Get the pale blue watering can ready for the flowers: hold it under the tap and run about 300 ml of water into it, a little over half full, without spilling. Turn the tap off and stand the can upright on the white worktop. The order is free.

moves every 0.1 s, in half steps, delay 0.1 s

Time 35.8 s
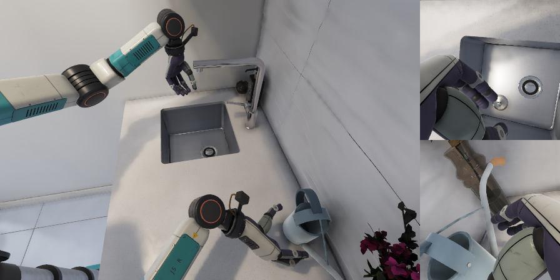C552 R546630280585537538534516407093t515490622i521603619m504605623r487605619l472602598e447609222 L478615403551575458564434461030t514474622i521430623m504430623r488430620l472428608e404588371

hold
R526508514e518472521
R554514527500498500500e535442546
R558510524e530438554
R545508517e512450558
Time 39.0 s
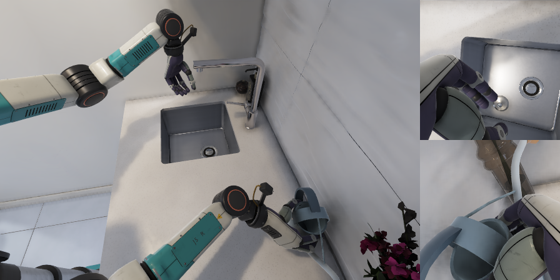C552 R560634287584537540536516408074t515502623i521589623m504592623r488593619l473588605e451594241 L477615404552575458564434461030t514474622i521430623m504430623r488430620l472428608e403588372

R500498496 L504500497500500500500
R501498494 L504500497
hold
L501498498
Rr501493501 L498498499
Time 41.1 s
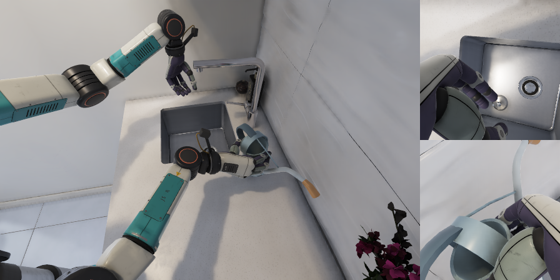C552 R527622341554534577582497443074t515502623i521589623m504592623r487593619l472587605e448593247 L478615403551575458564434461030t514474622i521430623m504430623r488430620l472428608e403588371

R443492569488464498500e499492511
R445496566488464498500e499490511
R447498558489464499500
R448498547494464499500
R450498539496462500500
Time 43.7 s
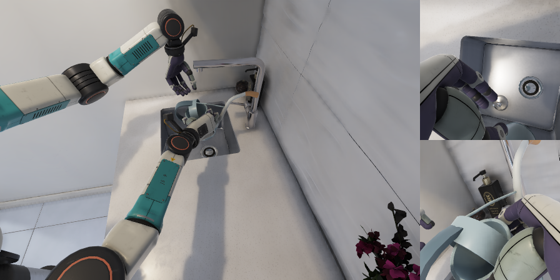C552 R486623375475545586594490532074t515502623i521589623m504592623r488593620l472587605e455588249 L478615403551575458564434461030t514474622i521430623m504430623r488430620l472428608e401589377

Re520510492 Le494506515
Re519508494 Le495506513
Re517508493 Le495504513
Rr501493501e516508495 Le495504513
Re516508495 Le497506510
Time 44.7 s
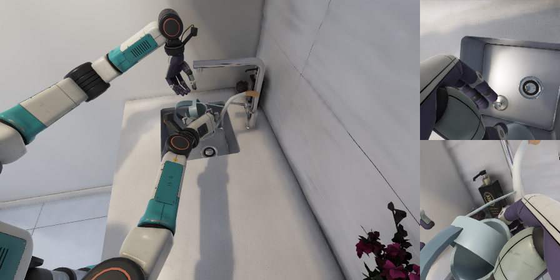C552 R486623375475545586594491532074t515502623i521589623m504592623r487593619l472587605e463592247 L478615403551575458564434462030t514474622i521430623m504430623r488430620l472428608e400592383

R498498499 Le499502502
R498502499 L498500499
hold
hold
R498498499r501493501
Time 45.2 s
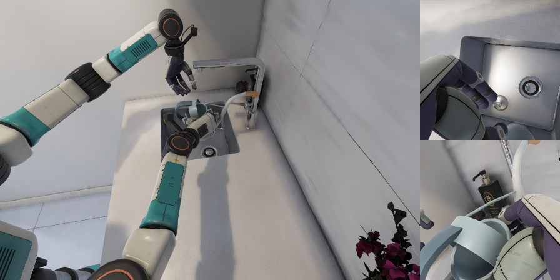C552 R486623376475545586594490532074t515502623i521589623m504592623r487593619l472587605e463593246 L478615403552575458564434462030t514474622i521430623m504430623r488430620l472428608e400592383

hold
hold
L518512505502500492500e496496503
L540526510503498481500e495502502
L553536515502498474500e498514499
L561544517503498470500
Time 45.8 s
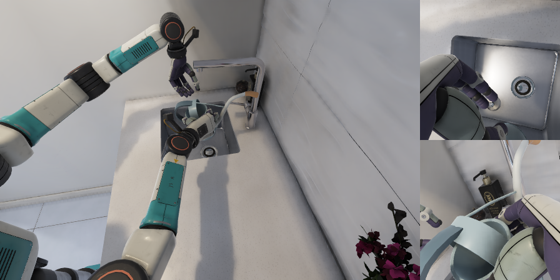C552 R486623375475545586594490532074t515502623i521589623m504592623r488593620l472587605e464593246 L484618405559570459558429461030t514474622i521430623m504430623r488430620l472428608e400593383

L565546519504496468500
L567546520505496469500
R499498506 L568546516504496471500
R500498513 L569546514502498474500
R500498518e488512518 L569540507502498483500
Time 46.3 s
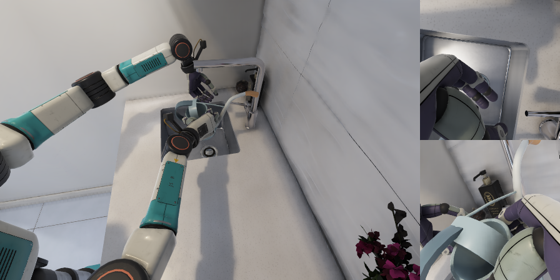C552 R486623377475545586594490532074t515502623i521589623m504592623r488593620l472587605e463593248 L503631410577552463537416460030t515474622i521430623m504430623r488430620l472428608e405601380

R499498520e485516519 L566534499503498490500
R499498520503502499500e484512521 L556526489
R500496518e485508519 L542520486
R498498512e490508515 L529516488
R498496508e493508510 L521512491
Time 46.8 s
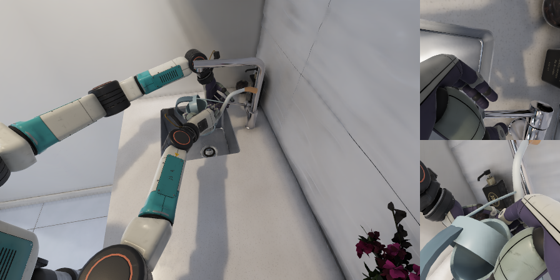C552 R486622382476544586594490532074t515502623i521589623m504592623r488593620l472587605e459596253 L518639409580548463532415459030t515474622i521430623m504430623r488430620l472428608e418602373

L510506494
L504500497
hold
hold
Lt500497500i500499500m500502500r500503500l500504500
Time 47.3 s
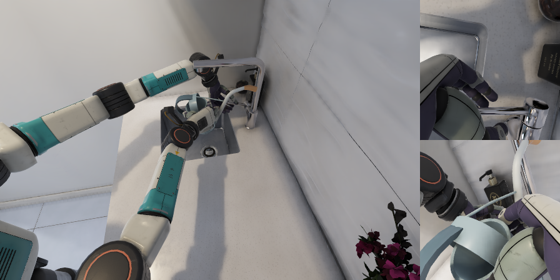C552 R486622383476544587594490531074t515502623i521589623m504592623r488593620l472587605e458597254 L521640408580548464532415459029t514474622i521430623m504430623r488430620l472428608e420602372

Lt500494500i500502500m500505500r500506500l500508500
Rt501541492i500479500r500494501 Lm500505500
Lt500495500m500505500r500506500l500506500
Lt500496500i500503500m500505500r500506500l500504500
Lt500496500m500505500r500506500l500504500
Lt500496500m500506500r500506500
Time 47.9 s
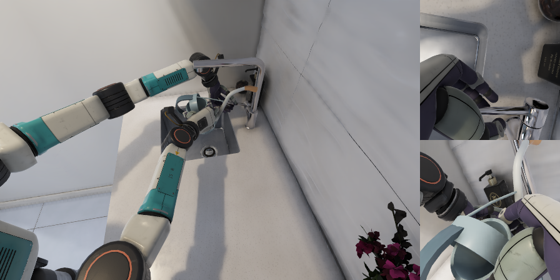C552 R486622383476544587594490531074t515502623i521590622m504592623r487593620l472587605e458597254 L521640408580548464532415459017t515467622i521433623m504438623r488439620l472437608e420602372

Lt500496500i500503500m500506500r500506500l500504500
Lt500496500m500506500r500506500
Lt500498500i500503500m500506500r500505500l500503500
L498500499t500501500i500503500m500505500l501504500
Li500503500
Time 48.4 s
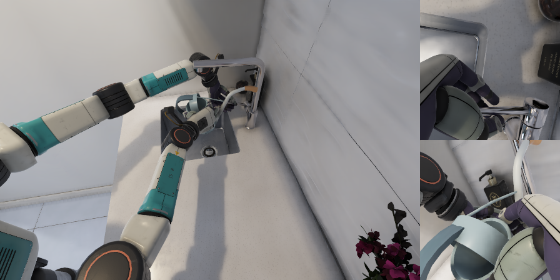C552 R486622383476544587594490531074t515503623i521590622m504592623r487593620l472587605e458597254 L521640408580548464532415459007t515464622i521436623m504446623r488447620l472442608e420602372

Li500503500l500504499
Li500504500
Li500505499
Li500505499l500499500
Rt500539493m501490500r500494501 L500496500i500505499
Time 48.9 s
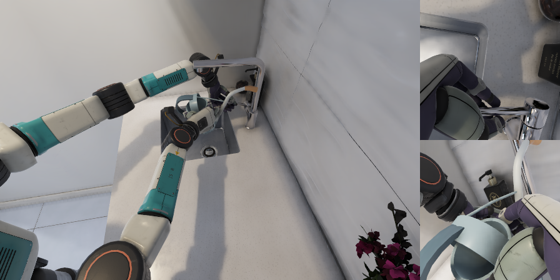C552 R486622383476544587594490531074t515503623i521590622m504592623r487593620l472587605e458597254 L520640408580548464532415459005t514465622i521442622m504449623r488448620l472447607e420602372

L503484499i500501500
L507472499t502484494i499507498m500504498r500504500l500503500
L512468499t504471487i499516495m501508496l500504500
L514466499t506464479i498524491m501513493
R499498497 L519468499t505468481
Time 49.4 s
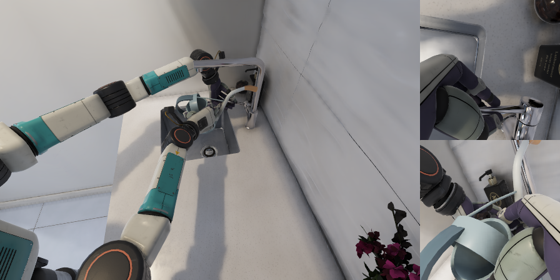C552 R486622383476544586594490531074t514502623i521590622m504593624r487594620l472587605e458597254 L522636409580548464533415459000t515459621i522440622m504449623r488451620l472448607e423598370

L519470499i497525490l500501500
L514478499m499512493
Lt505469480m499512494l500501500
Lt505468480i496523491
hold
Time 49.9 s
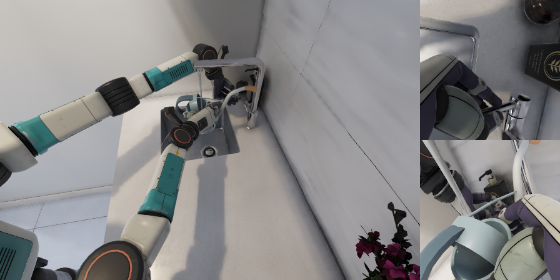C552 R486623383476544587594490531074t514502623i521590622m504593624r487594620l472587605e458597254 L524633409580549464533415459000t516459621i523442622m505450623r488452620l472450606e427595368

hold
Rt502539493m499489500r500495501
hold
hold
hold
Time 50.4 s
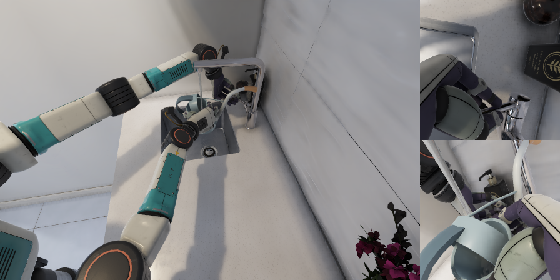C552 R486623383476544586594490531074t514503623i521590622m503593624r487594620l472587605e458597254 L524633409580549464533415459000t516459621i523442622m505451623r488452620l472450606e427595368

hold
hold
hold
hold
Lt505468479i496523490m500510494
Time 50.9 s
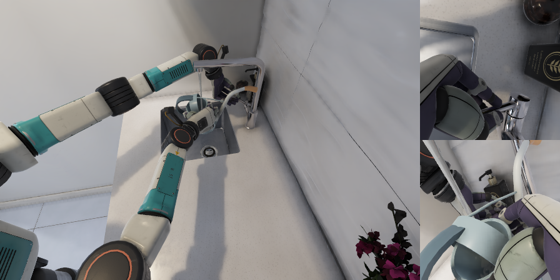C552 R486623383476544586594490531074t514503623i521590622m503593624r487594620l472587605e458597254 L524633409580549464533415459000t516459621i523442622m505451623r488452620l472450606e427595368

hold
hold
hold
Li496522491m500511494
hold
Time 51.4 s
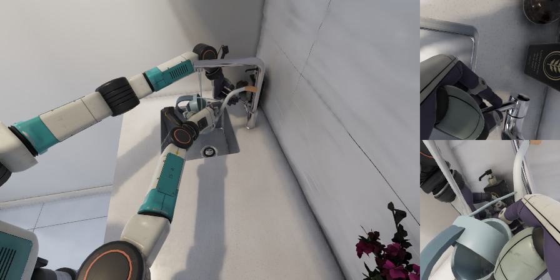C552 R486623383476544586594490531074t514503623i521590622m503593624r487594620l472587605e458597254 L524633409580549464533415459000t516458621i524442622m505450623r488452620l472450606e427595368

hold
Lt504470481i498524490m503512494
Lt500476484m503510494r500496500l500496501
Rt503539493r501496500 Lm503513493r500501500l501500500
hold
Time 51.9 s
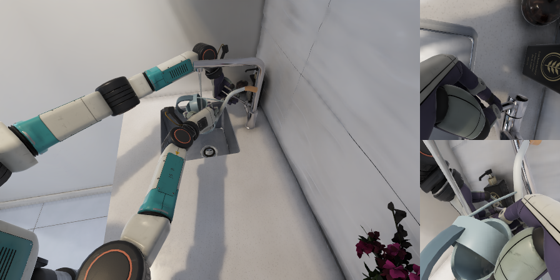C552 R486623383476544586594490531074t514503623i521590622m503593624r487594620l472587605e458597254 L524632410580548465533415459000t521450617i522442622m502449623r488450620l472449607e427595368

hold
Ll500501500
R499496497r500495501
hold
hold
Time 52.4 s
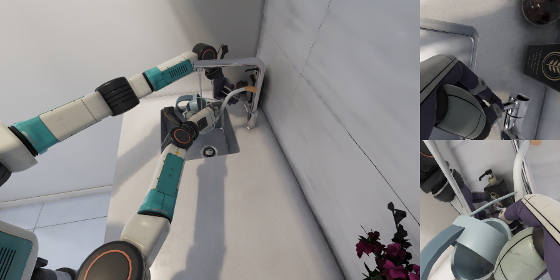C552 R486622383476544586594490531074t515502623i521590622m503593624r487594620l472587605e459597254 L524632409580548464533415459000t523451617i523441622m505448624r488453620l473450606e427595368

hold
hold
R501496498
hold
hold
